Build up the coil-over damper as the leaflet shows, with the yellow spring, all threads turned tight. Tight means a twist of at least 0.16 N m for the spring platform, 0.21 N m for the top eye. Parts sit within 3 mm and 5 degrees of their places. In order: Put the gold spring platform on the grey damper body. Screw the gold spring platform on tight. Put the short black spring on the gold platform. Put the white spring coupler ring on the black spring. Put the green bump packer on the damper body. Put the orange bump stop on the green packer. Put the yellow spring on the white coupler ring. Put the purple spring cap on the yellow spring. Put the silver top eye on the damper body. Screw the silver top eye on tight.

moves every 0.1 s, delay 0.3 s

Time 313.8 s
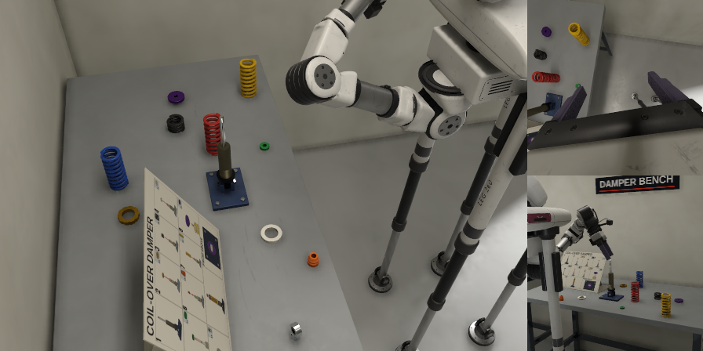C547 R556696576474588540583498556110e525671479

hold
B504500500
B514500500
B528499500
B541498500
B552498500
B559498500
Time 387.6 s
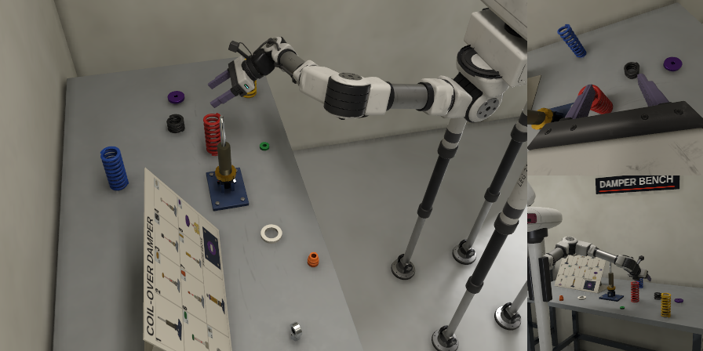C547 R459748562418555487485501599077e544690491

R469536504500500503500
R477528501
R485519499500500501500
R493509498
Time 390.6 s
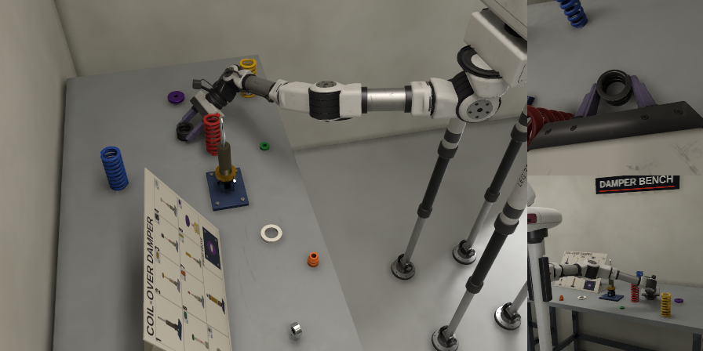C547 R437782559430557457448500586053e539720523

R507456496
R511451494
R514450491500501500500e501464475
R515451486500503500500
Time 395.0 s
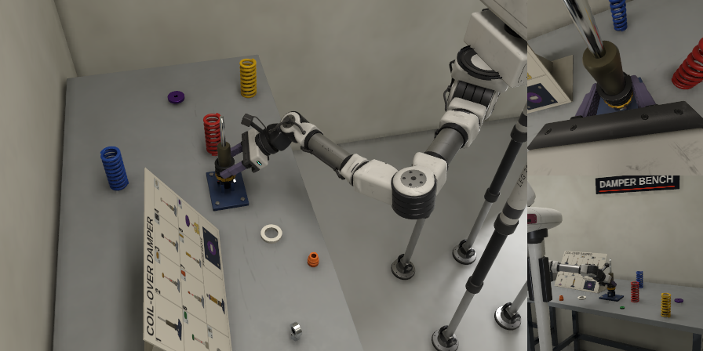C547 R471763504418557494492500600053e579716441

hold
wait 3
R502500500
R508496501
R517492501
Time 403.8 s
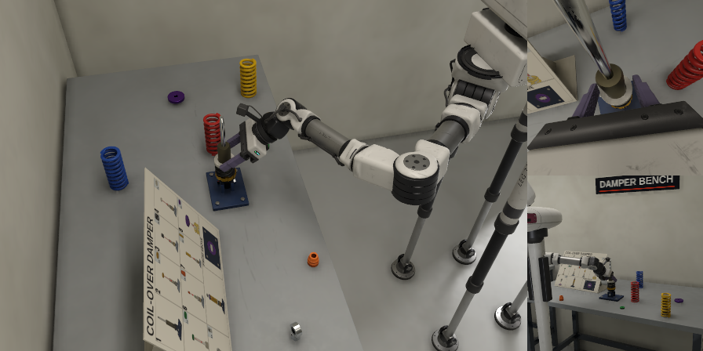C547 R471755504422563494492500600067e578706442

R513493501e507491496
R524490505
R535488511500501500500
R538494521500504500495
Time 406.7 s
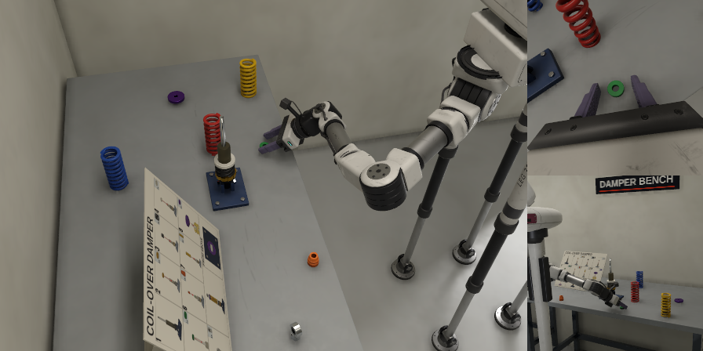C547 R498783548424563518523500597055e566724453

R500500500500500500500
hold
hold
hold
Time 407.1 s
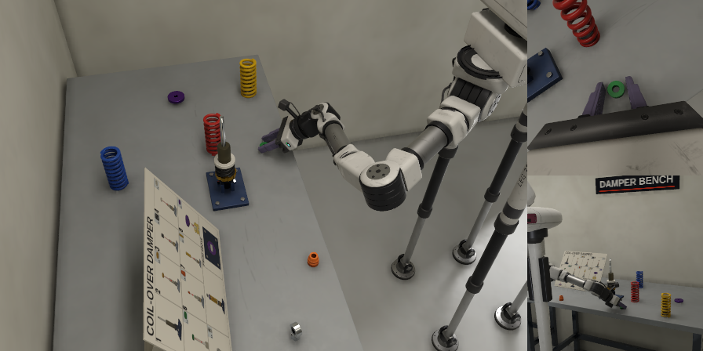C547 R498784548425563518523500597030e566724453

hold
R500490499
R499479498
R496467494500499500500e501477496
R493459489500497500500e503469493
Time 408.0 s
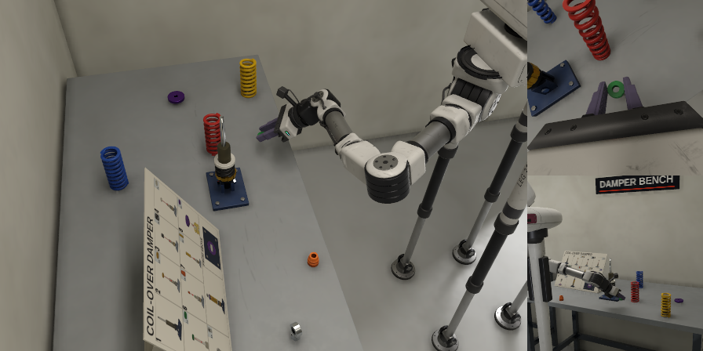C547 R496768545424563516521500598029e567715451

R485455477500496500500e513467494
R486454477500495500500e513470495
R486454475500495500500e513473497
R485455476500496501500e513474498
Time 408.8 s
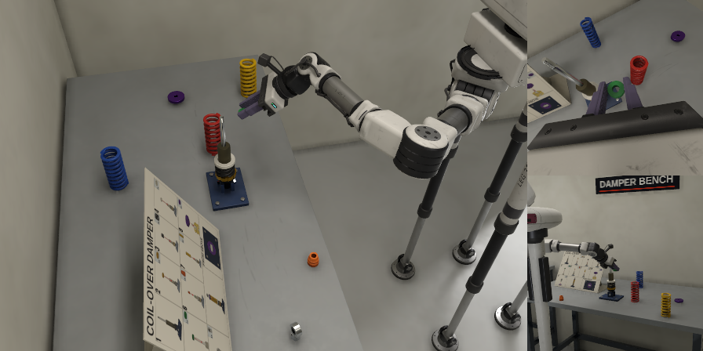C547 R483729524423563506508500600029e578689445

R484472473500492500500
R484488473500492500500
R486500478500494501500
R490506484
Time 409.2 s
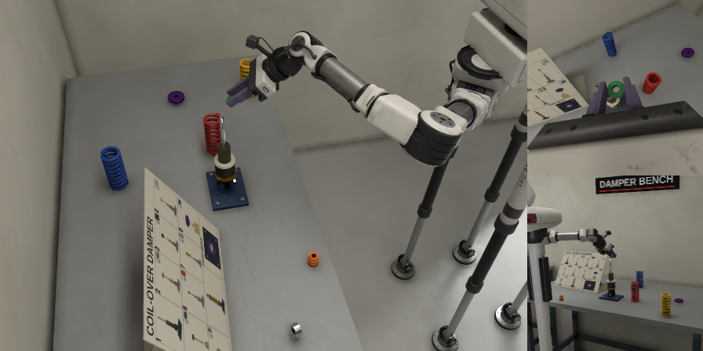C547 R477711513423563499499500600029e582680445

R495505491
R499502497
hold
hold
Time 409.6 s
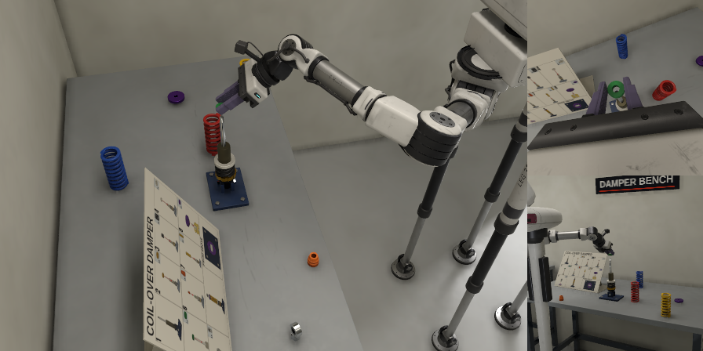C547 R471711504422563494492500600029e582680445

R499507500
R499514500
R500517500
R500516500
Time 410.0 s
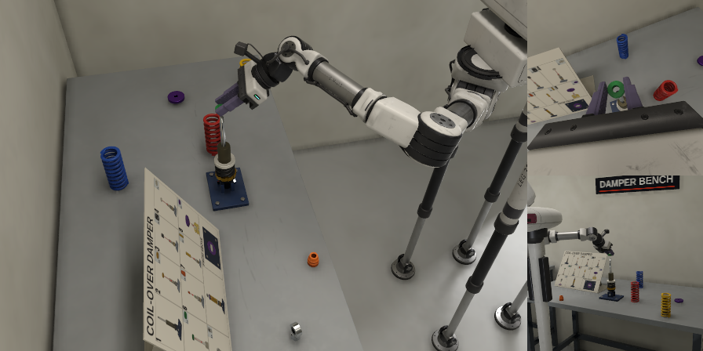C547 R471711504422563494492500600029e582681445

R500516500
R500518500
R500526500
R500533500e497513498
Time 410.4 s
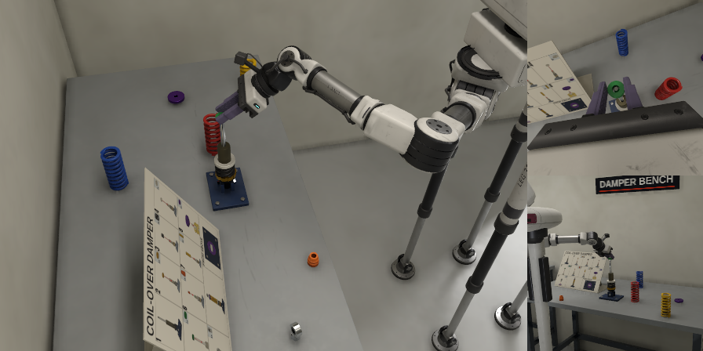C547 R471718504422563494492500600029e582684444

R500537500
R500534501
R500526501
R500516500
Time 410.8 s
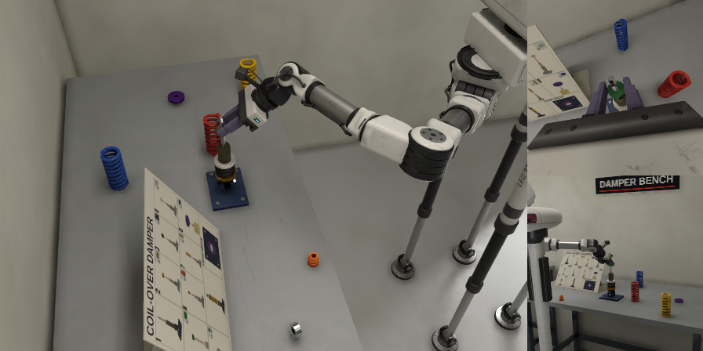C547 R471730504422563494493500600029e581689443

R500508500500500499500
hold
hold
R500500500500500500517
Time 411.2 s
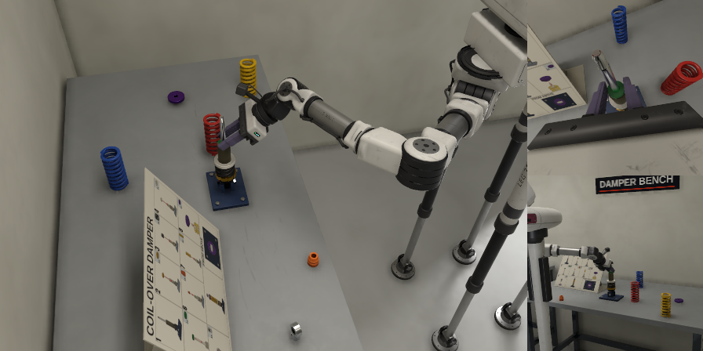C547 R471740504422563494493500600029e579695442

hold
hold
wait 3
R502499500
R509496501
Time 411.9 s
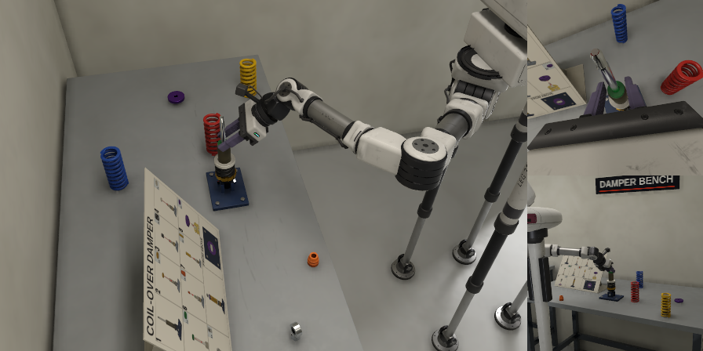C547 R471740504423563494493500600041e579695443

R516493501500500500506
R522494498500499500500
R525499492500498500500
R530508480500493500500e523500487
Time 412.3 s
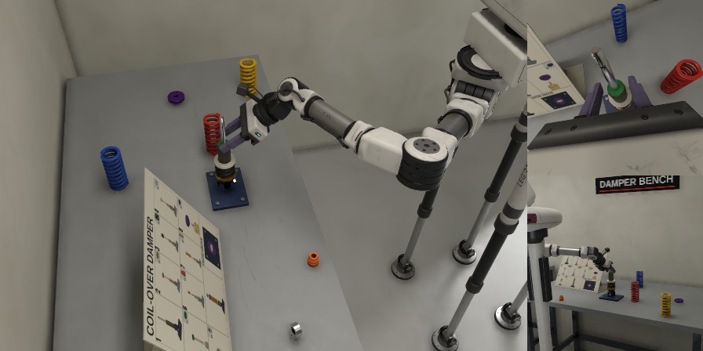C547 R473740505423563494493500600046e580695442

R534515469500488501500e527502486
R538518465500486501500
R539518464500487500500
R538518464500487500500
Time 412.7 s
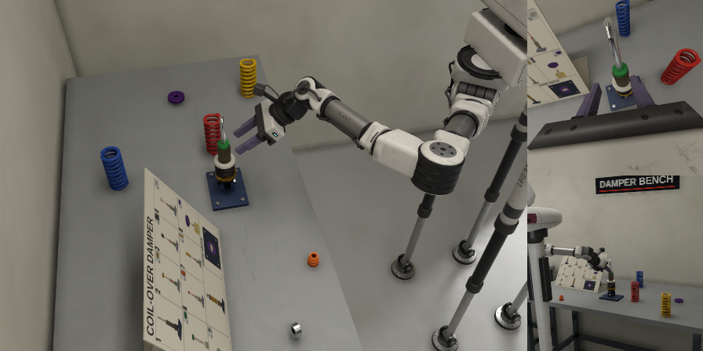C547 R484739501423563490488500599052e588694438

R538518464500487500500e534508488
R539518465500488500500e535506491
R539519465499488500500e537507491
R538520464499488500500e537509493
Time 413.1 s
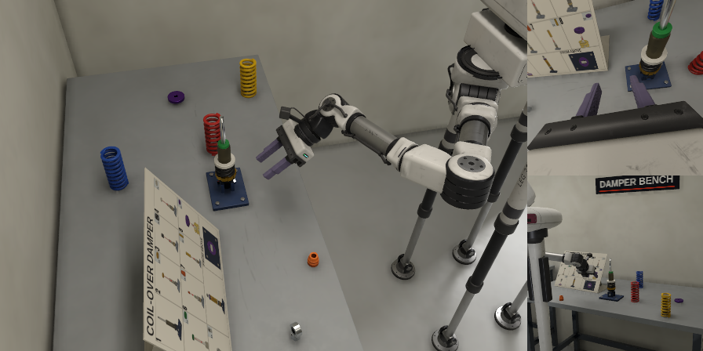C547 R500747485425562475469500595052e602698431

R537520464500488500500e537510496
R536521464500488500500e538512497
R534523463500487500500e536511498
R529525464499487500500
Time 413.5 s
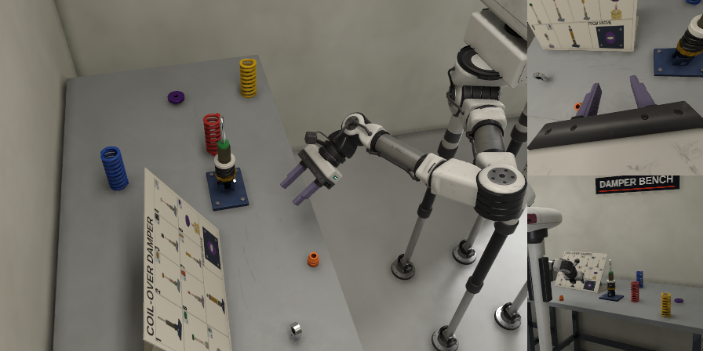C547 R517755470431561462452500588052e618701427

R523527468499488500500
R513523476500491500500
R504517485500495500500
R499509494500498500500
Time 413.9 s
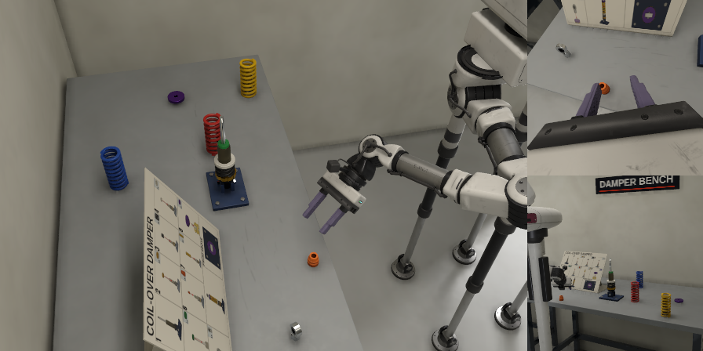C547 R531764454439561450437500577052e634706426

R499503498
hold
R500500500
R499501500
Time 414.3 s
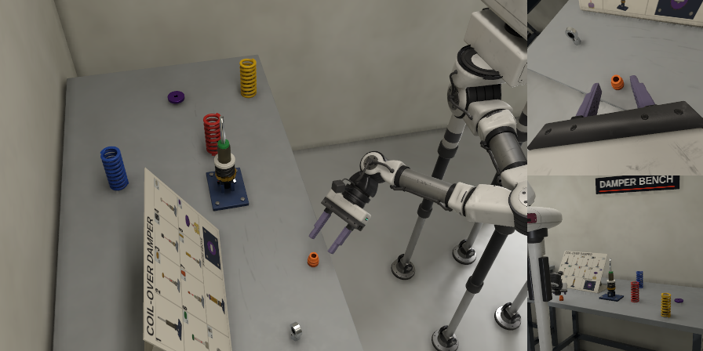C547 R534772447443561445430500572052e637711427

R497506498
R495512495
R492519492e492506500
R489523491500500500491e481492499
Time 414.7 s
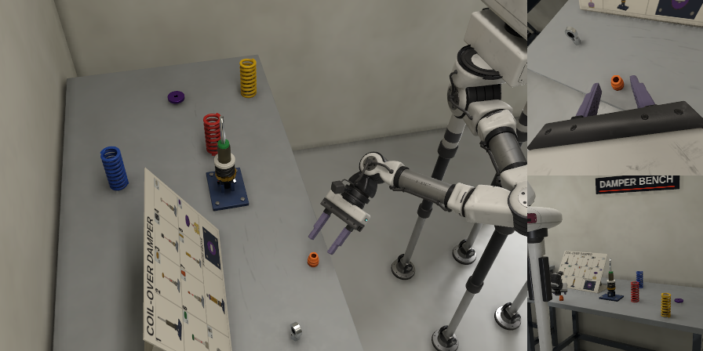C547 R534773447443561445430500571052e637712427

R491520493e474475499
R494513494e473467501
R497506496e482478502
Re494493501
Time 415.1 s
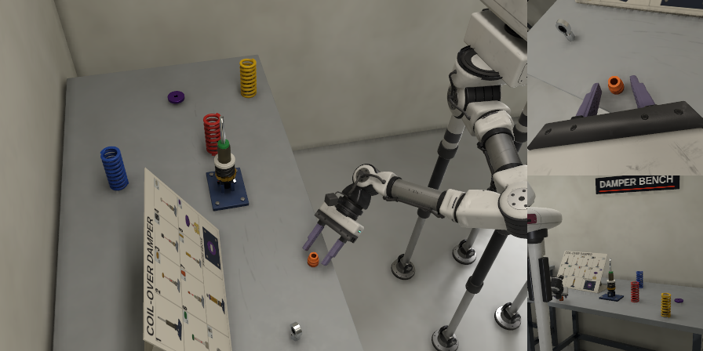C547 R530781444443561445430500571052e632712426

hold
R501500501500500500474
hold
R500500500
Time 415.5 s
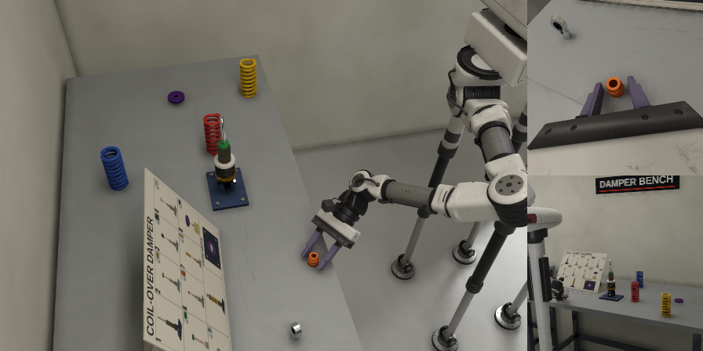C547 R529783442443561444430500571043e625703427

hold
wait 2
R499490501
R498480503500501500500
R492469509500503499500e497474503
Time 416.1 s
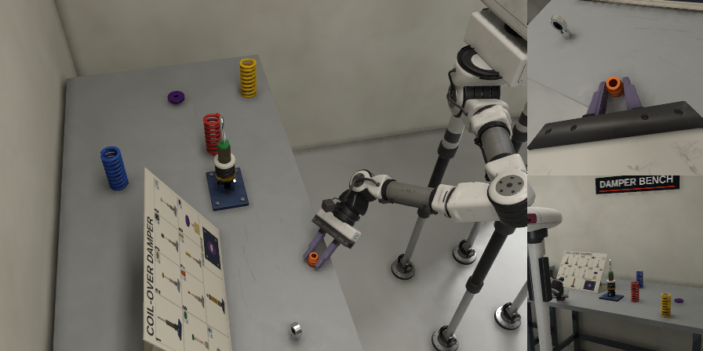C547 R529783442443561444430500571028e625704426

R484462516500506500500e492468505
R476461524500509500500e487470506
R471463529500511500500e483476507
R470464531500512500500e483475508
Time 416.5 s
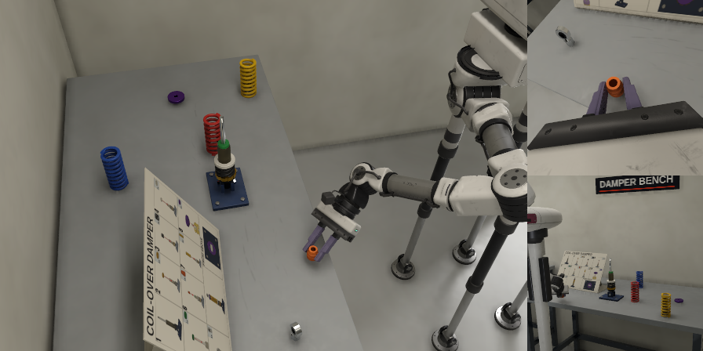C547 R528776444442561446431500573028e625698427

R470465532500513500500e487486505
R470465532500513500500e488496503
R470465531500512501500
R470464531500512501500e483496505
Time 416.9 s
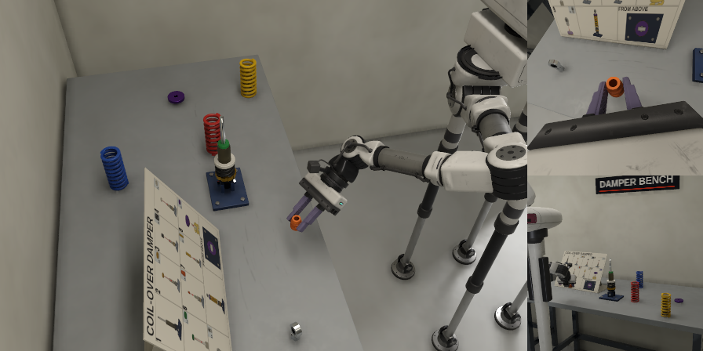C547 R516759456435561455443500582028e619686430

R470464531500512501500e484499503
R470465531500512500500e481495506
R470465531500512500500e478500506
R471465531500511500500e477504505
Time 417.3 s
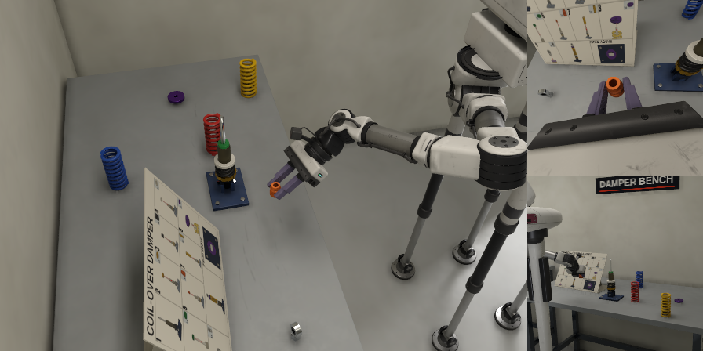C547 R503744469428561467459500591028e612683432

R471465531500511501500e476497509
R471464532500510501500e475492512
R472464532500509501500e471502511
R473469532500507500500e468504513
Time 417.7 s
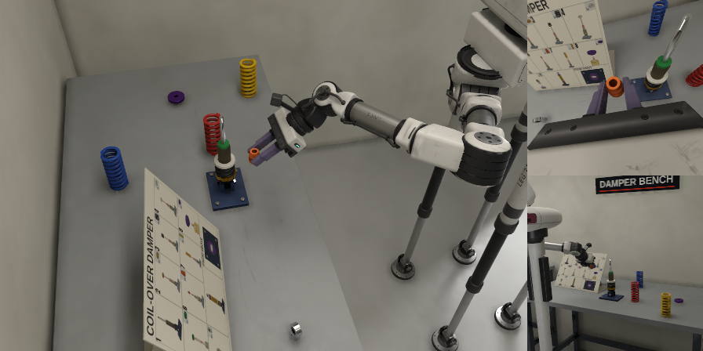C547 R490729483423561480476500597028e603683434

R474475530500505500500
R479485524500503501500
R485495516500502501500
R492501508
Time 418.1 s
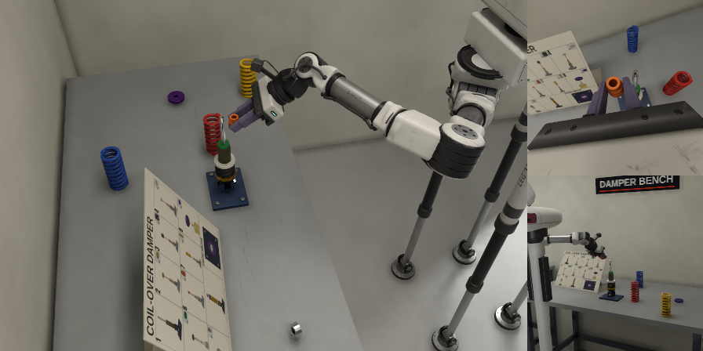C547 R478714497421561491489500599028e590682440

hold
hold
hold
hold
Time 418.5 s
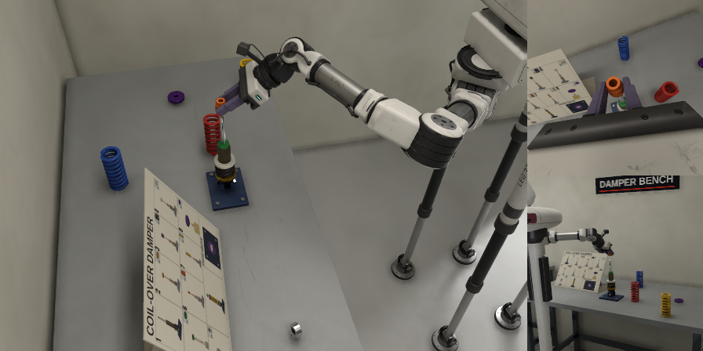C547 R471711504421560493492501600028e583681445

R500507500
R500514500
R499516500
R500515500
R500514500
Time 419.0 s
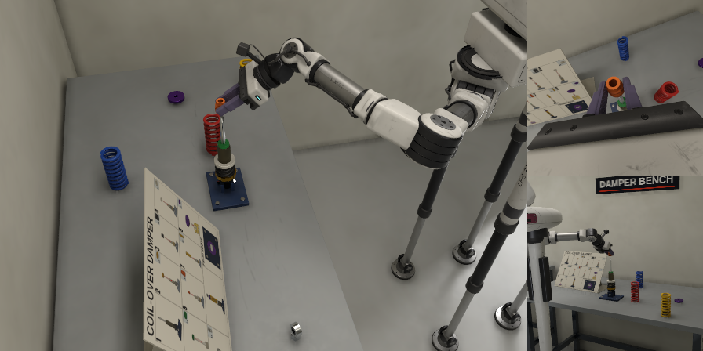C547 R471712504421560493492501600028e582682444

R500516500
R500524500
R500531500
R500533500e498515497
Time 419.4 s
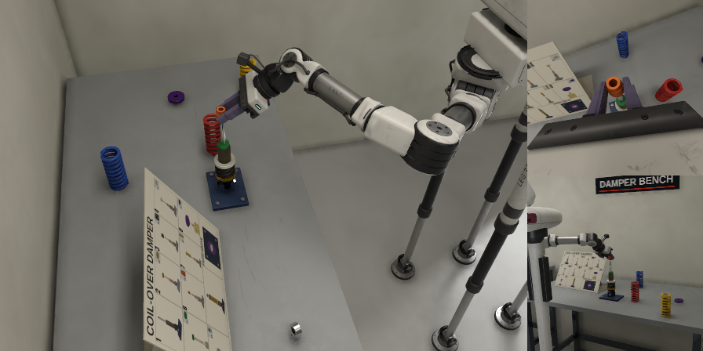C547 R471718504420560493492500600028e582685444

R500531500
R500524500
R500515500
R500507500
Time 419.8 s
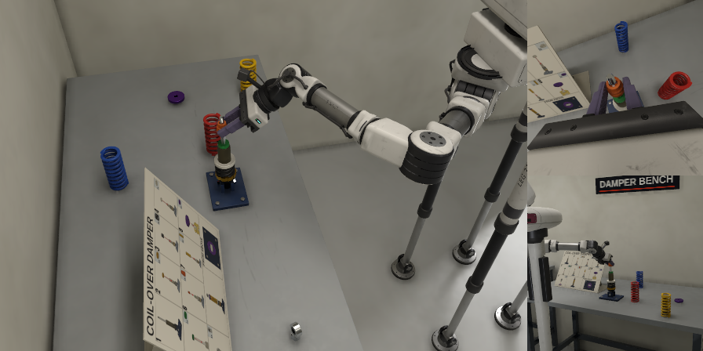C547 R471729504420560493492500600028e581691442

hold
hold
R500500500500500500517
hold
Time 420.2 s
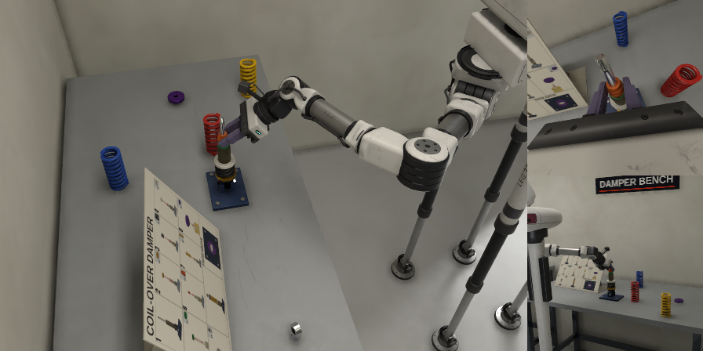C547 R471738504420560493492500600028e580695442

hold
hold
hold
hold
R505498500
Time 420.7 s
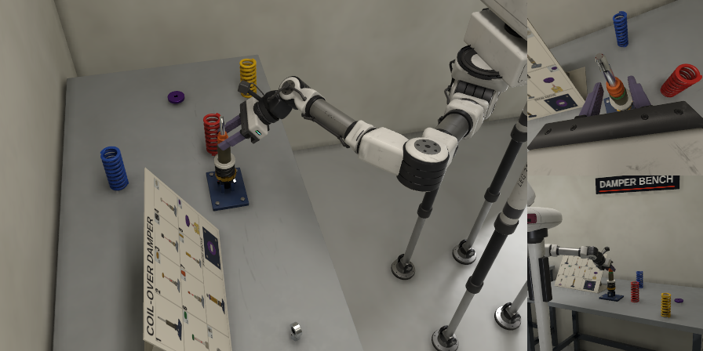C547 R471738504420560493492500600045e580695442

R513494501
R522492506500501500521
R530494513
R528501526500503500529e502497499
R518509541500506501500e487500508
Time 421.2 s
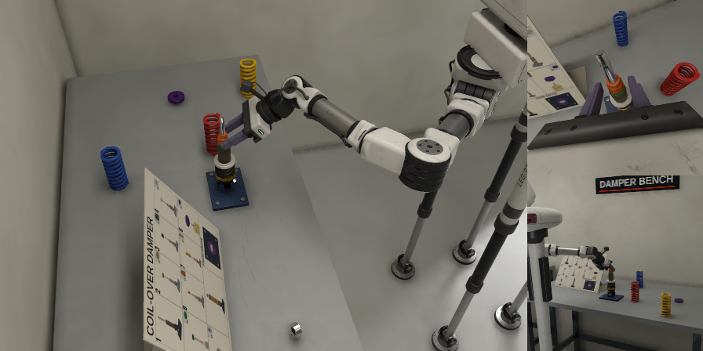C547 R474737505420560493492500600045e581695441

R511514551500509501511
R510515555500510501500
R511513555500510501500
R512512555500510500500e472508521
